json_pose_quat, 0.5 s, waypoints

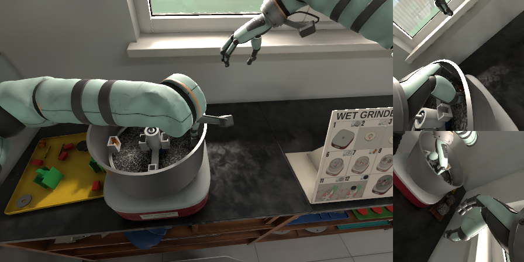R 599 -165 331, 21 0 -98, -1 100 0, 50, tips 12 8 104, 18 70 105, 4 71 105. L 451 -31 222, 1 -15 -99, -100 -2 -1, 11, tips 13 -23 105, 13 -54 105, 6 -38 53. Base. Camera 159 -8 558, 65 -6 -76, -8 -100 1
{"right": {"position": [0.599, -0.165, 0.331], "rotation": [0.106, -0.003, 0.994, 0.000], "gripper": 0.050, "thumb": [0.012, 0.008, 0.104], "index": [0.018, 0.070, 0.105], "middle": [0.004, 0.071, 0.105]}, "left": {"position": [0.451, -0.031, 0.222], "rotation": [0.049, 0.712, -0.698, 0.055], "gripper": 0.011, "thumb": [0.013, -0.023, 0.105], "index": [0.013, -0.054, 0.105], "middle": [0.006, -0.038, 0.053]}, "base": [0.000, 0.000, 0.000]}

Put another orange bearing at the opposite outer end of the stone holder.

{"right": {"gripper": 0.051}, "left": {"position": [0.451, -0.031, 0.219], "gripper": 0.013, "thumb": [0.012, -0.020, 0.105], "index": [0.012, -0.056, 0.106]}}
